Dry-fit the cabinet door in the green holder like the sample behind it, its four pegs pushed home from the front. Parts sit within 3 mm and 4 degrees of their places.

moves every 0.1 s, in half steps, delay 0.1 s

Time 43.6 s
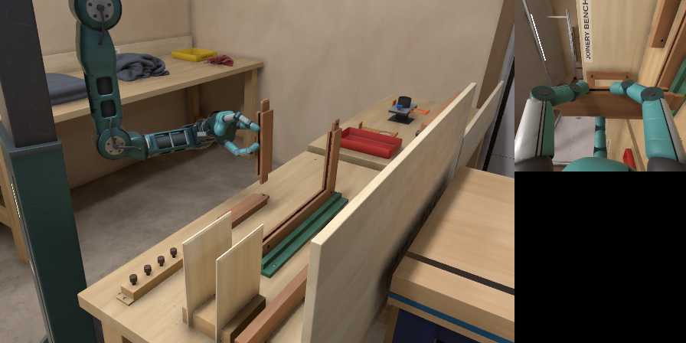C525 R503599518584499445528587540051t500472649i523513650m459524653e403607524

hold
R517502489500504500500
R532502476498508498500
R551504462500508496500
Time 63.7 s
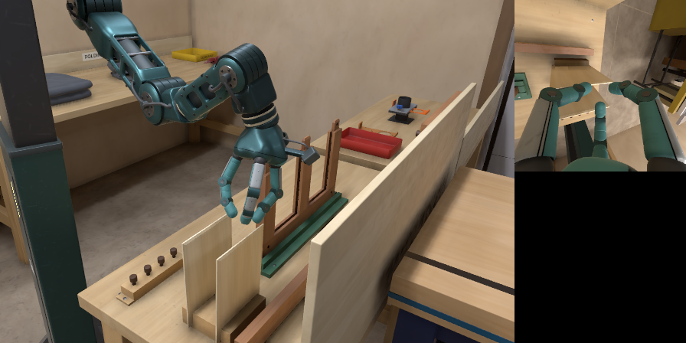C525 R497594410481593470415469457031t500476653i521512652m479512652e453561466

R496530506521514491500
R498536502
R500528502
hold
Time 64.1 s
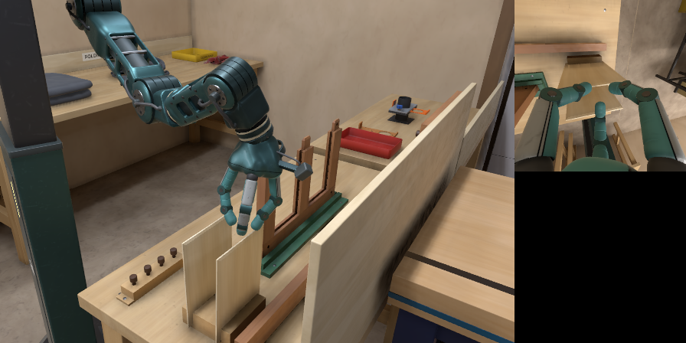C525 R496601411483596480412476460031t500476653i521512652m479512652e451561465

hold
hold
R500518500
R500538500502498500500
R500554500
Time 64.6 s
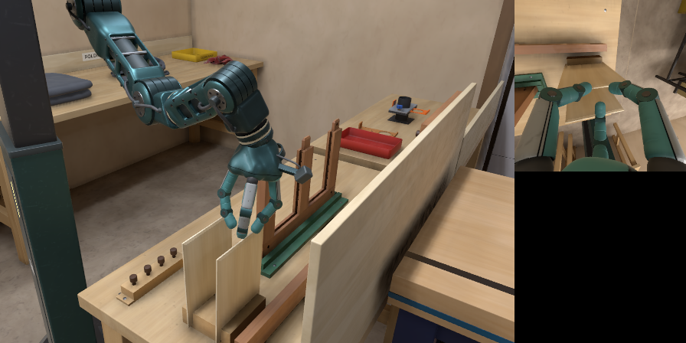C525 R496603411483596480412476460031t500476653i521512652m479512652e450562465

R500558498
R498550500
R498536500
R500520500
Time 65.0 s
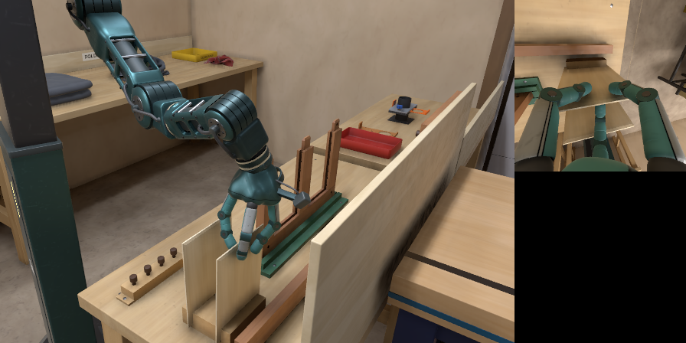C525 R496614411483597480412476459031t500476653i521512652m479512652e449564466

hold
hold
hold
Rt500505500i496498500m504497500
hold
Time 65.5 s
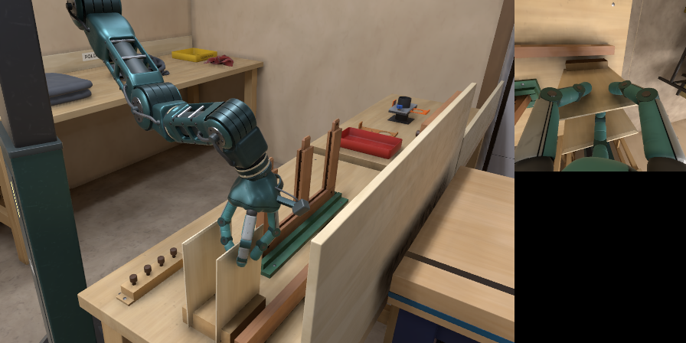C525 R496616411483597480412476459031t500476653i521512652m479512652e449565466

Rt500505500i496498500
Rt500505500i496498500m505497500
Rt500505500i496498500
Rt500505500i496498500m505497500
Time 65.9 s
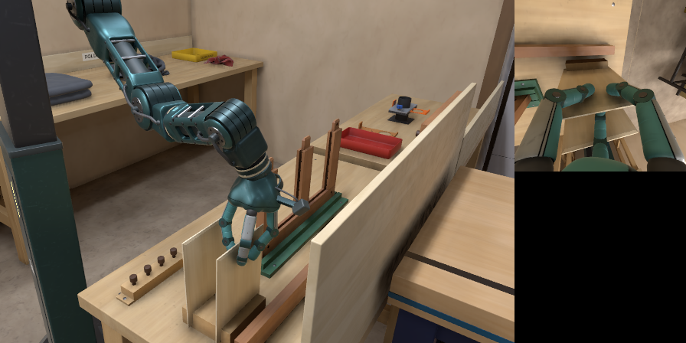C525 R496616411483597480412476459020t500482653i516509652m484509653e449565466

Rt500505500i496497500m505497500
Rt500505500i496497500m505497500
Rt500505500i496497500m503498500
Rt500506500i495497500m500500499
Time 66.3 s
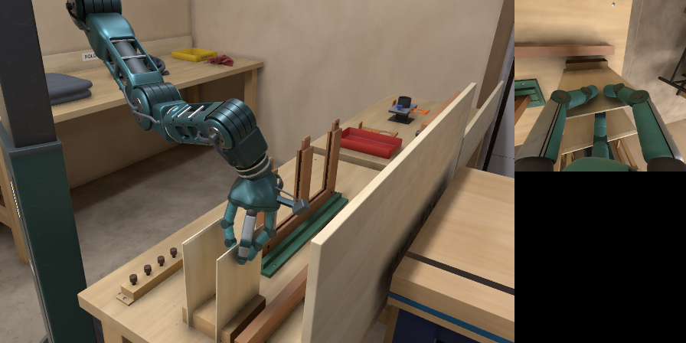C525 R496616411483597480412476459010t500488653i512507653m488507654e449565466

Rt500506500i499500500
Rt500502499i498499499m505497498
Rt500512492i486492490m519489489
Rt500521485i473485479m532482477
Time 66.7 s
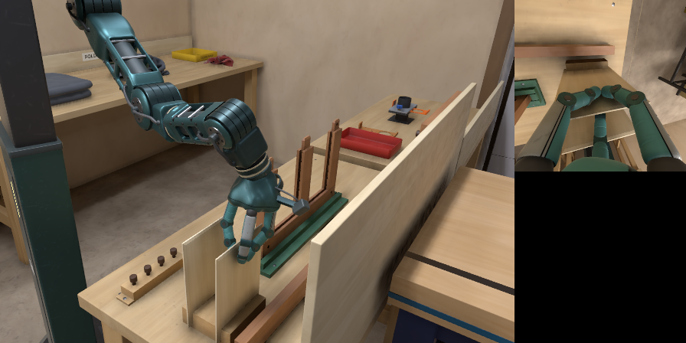C525 R496616411483597480412476459006t500492653i509505652m487508654e449565466

Rt500528479i467481469m539478466
Ri469482471
Ri470483472
hold
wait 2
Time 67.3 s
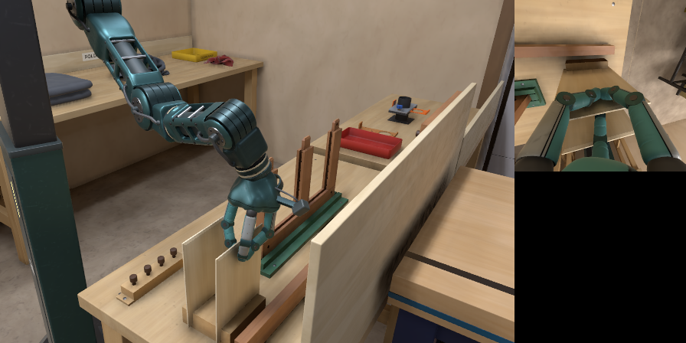C525 R496616411483597480412476459000t500494651i505503650m489507653e449565466

R500474500
R502448504
R517432521502502502500
R535436545504504504500
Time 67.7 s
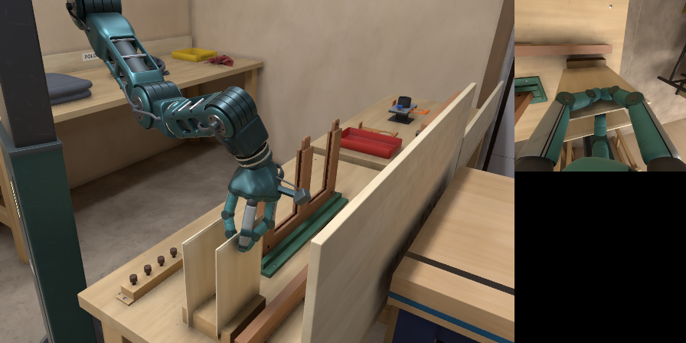C525 R497607412483597481412476459000t500494651i505503650m489507653e451563466

R557450568501506510500
R568468583501504514500
R576476592499500514500
R574478593497500512500
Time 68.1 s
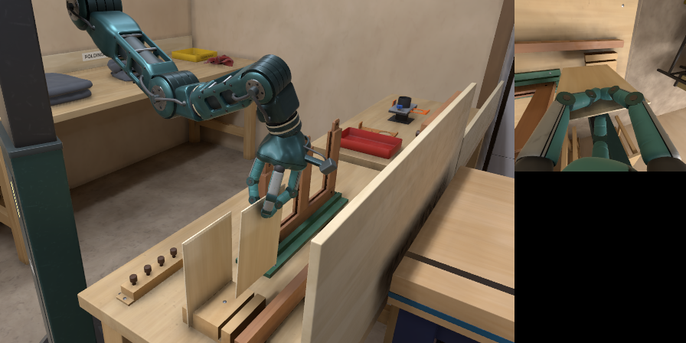C525 R510599428474595482413469461000t500494651i505503650m489507653e462558473

R572478593498500504500
R570478591498498496500
R566478587499496492500
R562480581499494490500
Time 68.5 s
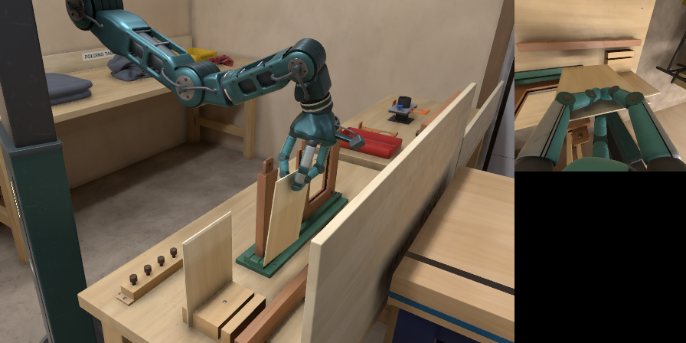C525 R525595447475595480414469460000t500494651i505503650m489507653e470556484

R550486564499494492500
R533490542496496496500
R517494521498498498500
R504498506
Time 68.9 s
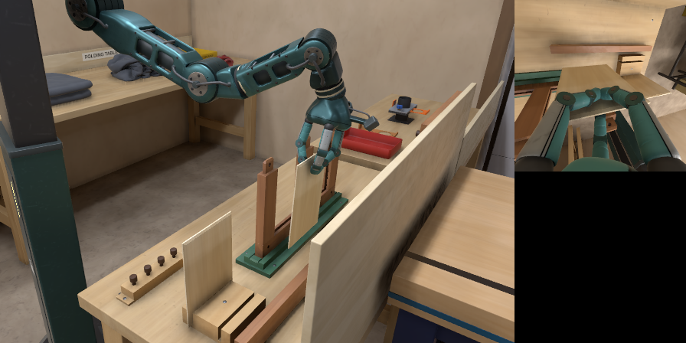C525 R533593457479595477414471458000t500494651i505503650m489507653e474555490

hold
hold
R500498500
R500490500e500490500
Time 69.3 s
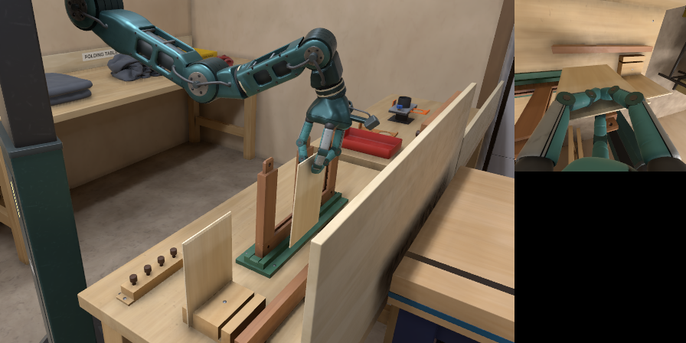C525 R533593457479595478414472458000t500494651i505503650m489507653e474556490

R500474500e500476500
R500458500e502462500
R498448500e502454500
R498448500e502452500
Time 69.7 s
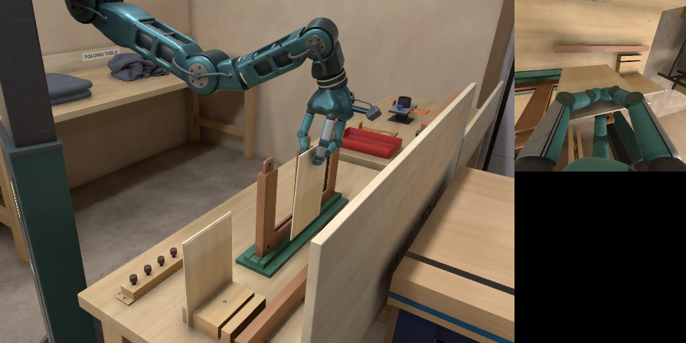C525 R533585457479595478414471458000t500494651i505503650m489507653e474549489

R500452500e500454500
R500458502e500458500
R500458502e500458502
R500456500e500456502
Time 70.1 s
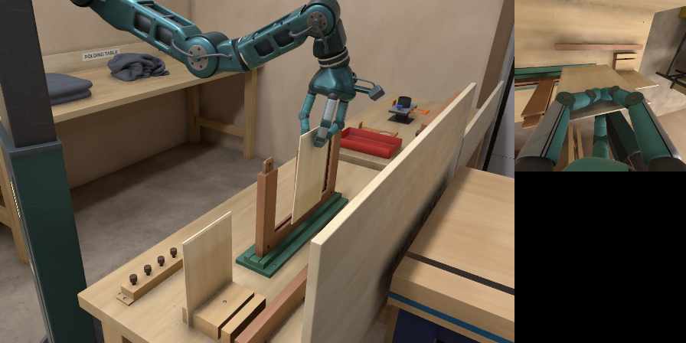C525 R533576457479595478414472458000t500494651i505503650m489507653e474540490

R500460500e500458500
R498472500e498466502
hold
R500498500
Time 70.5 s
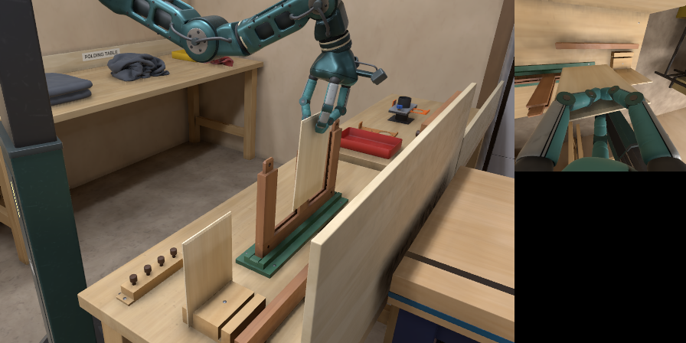C525 R533570457480595478414472458000t500494651i505503650m489507653e474533490

hold
hold
hold
R505488520500500502500
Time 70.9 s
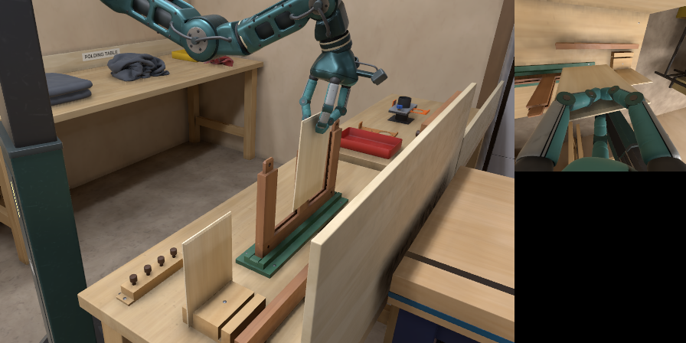C525 R533570457479595478414472458000t500494651i505503650m489507653e474533490

R511478541498502504500
R519466566500502504500
R522460582502504504500
R524454590502504504500
